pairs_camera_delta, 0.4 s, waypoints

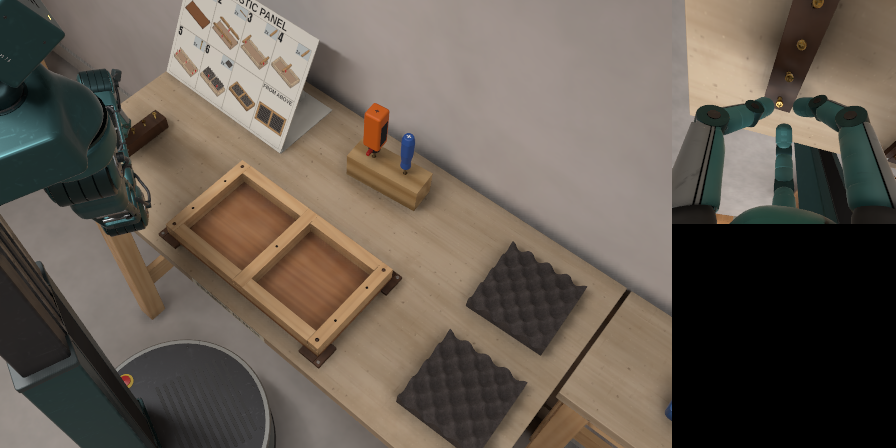R -531 -203 1647, 0 53 85, 62 67 -42, 24, tips 0 -21 152, 17 10 152, -18 10 152. Base. Camera 1351, 0 -55 -84

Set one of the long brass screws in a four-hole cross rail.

position x=-5 y=+0 z=+3 rotation rx=-1.1 ry=-0.4 rz=-0.7 grip=+1 thumb thumb_x=+0 thumb_y=+0 thumb_z=+0 index index_x=+0 index_y=+0 index_z=+0 middle middle_x=+0 middle_y=+0 middle_z=+0 | base forward=+0 left=+0 turn_left=+0.0
